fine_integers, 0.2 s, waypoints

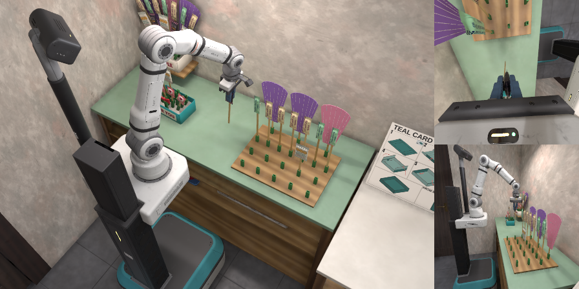R 470 -125 302, 1 8 -100, -100 4 -1, 14. Base. Camera -595 -819 1566, 50 37 -78, 54 -84 -5
46995,-12492,30236,-21330,22169,811,1391,0,0,0

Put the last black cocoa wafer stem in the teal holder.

47525,-6923,30232,-21063,22093,1046,911,4,4,4
